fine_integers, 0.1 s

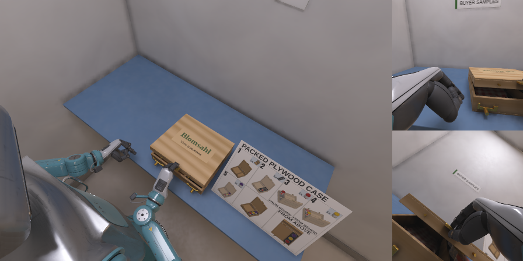R 397 -71 131, 80 10 -59, 59 1 81, 4, tips 15 32 124, 21 50 124, 4 52 124. L 358 124 102, 43 -61 -67, -90 -37 -24, 0, tips 21 -44 80, 17 -48 124, 6 -44 74. Base. Camera 152 -290 922, 48 25 -84, 54 -84 6
39733,-7093,13147,16304,17313,9332,396,1519,3216,12437,2063,5006,12432,417,5218,12399,35849,12400,10245,21320,-15961,11302,0,2136,-4430,8045,1723,-4765,12447,618,-4361,7427,0,0,0

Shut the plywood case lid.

39304,-7105,11073,16165,17181,9467,0,1623,4770,11924,1984,4431,12149,496,5186,12408,35873,12389,10225,21321,-15957,11302,0,2084,-4393,8102,1723,-4751,12471,606,-4325,7467,-6,-10,1
